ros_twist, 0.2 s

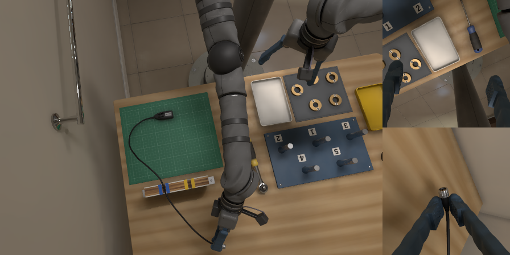R 886 -188 88, 74 -21 -65, 61 -20 76, 9. L 416 2 299, 0 0 -100, -46 -89 0, 124. Camera 726 -259 953, -23 0 -97, 2 100 0

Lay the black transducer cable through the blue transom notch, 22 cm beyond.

right_twist: {linear: {x: -0.014, y: -0.002, z: -0.103}, angular: {x: -0.43, y: 0.11, z: 0.46}}
right_gripper: {position: 0.000}
left_twist: {linear: {x: 0.000, y: 0.000, z: 0.000}, angular: {x: 0.00, y: 0.00, z: 0.00}}
left_gripper: {position: 0.124}
